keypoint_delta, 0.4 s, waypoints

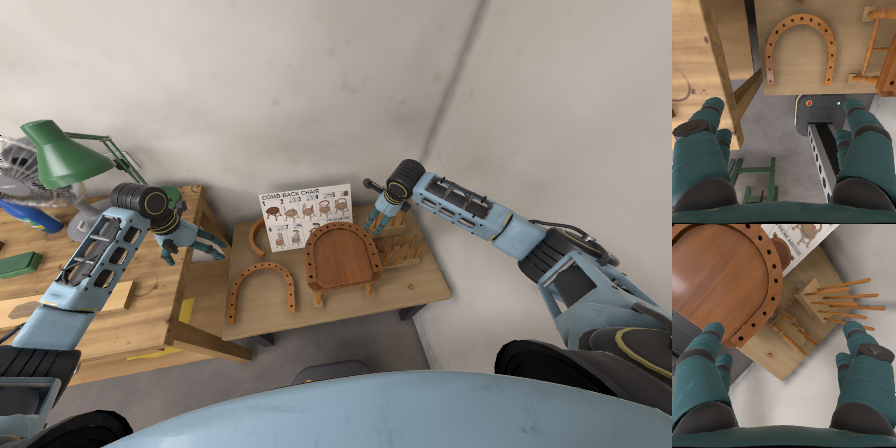R 149 560 447, -4 94 33, 54 -25 80, 112, tips 19 -66 131, 19 66 131, -19 66 131, -19 -66 131. L -387 557 297, 0 100 0, 99 0 14, 112, tips 19 66 131, 19 -66 131, -19 -66 131, -19 66 131. Base. Head -8 54. Camera 1006, 0 81 58, 100 0 0

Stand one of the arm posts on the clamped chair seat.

R570478524441466592552517448t500500500i500500500m500500500r500500500 L500500500 B500500500
